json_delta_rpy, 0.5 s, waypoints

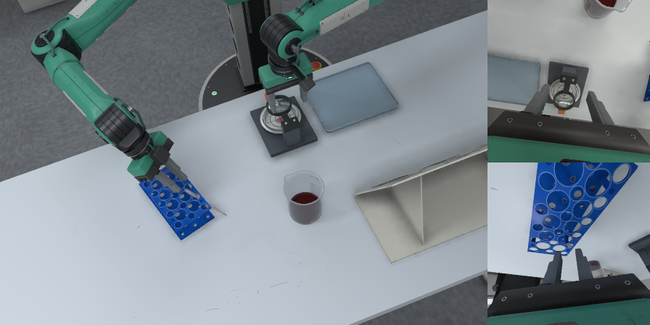R 688 -367 848, 33 43 -84, -80 60 -1, 24. L 605 -67 927, -1 0 -100, 10 -100 -1, 66. Camera 1474 -258 1962, -58 4 -82, 24 96 -12

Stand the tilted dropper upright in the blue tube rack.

{"right": {"position": {"x": 6.7, "y": 12.7, "z": -22.0}, "rotation": {"roll": -0.1, "pitch": 0.0, "yaw": 0.1}}, "left": {"position": {"x": -0.1, "y": -0.1, "z": 0.0}, "rotation": {"roll": -0.5, "pitch": -0.3, "yaw": 0.2}}}
